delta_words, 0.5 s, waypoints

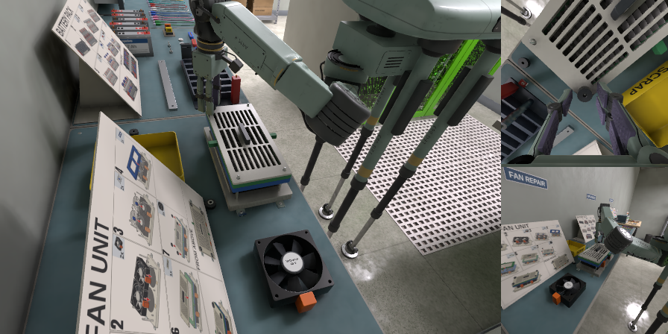R -73 400 653, 0 100 0, -42 0 -91, 41. Base. Camera 513, 7 70 71, 100 -9 0

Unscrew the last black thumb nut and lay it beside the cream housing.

R right 0 ccw 2 close 32 B500500500
